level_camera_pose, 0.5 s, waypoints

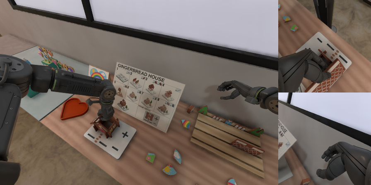R 380 400 376, -33 88 33, 5 -33 94, 30, tips 12 18 104, 18 60 105, 4 60 105, -11 61 102, -23 62 92. L -210 552 346, -65 72 24, -53 -66 54, 3, tips 13 -29 105, 17 -45 106, 4 -44 105, -10 -41 102, -24 -41 92. Base. Camera 701, 0 72 69, 100 0 0
R595600344467588533505467594030t500500500i500500500m500500500r500500500l500500500 L448638336435572524447434554003t500500500i500500500m500500500r500500500l500500500 B500500500

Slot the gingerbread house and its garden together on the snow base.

L447641337435572524447434553000t499487496i500510496m500501500r500503498
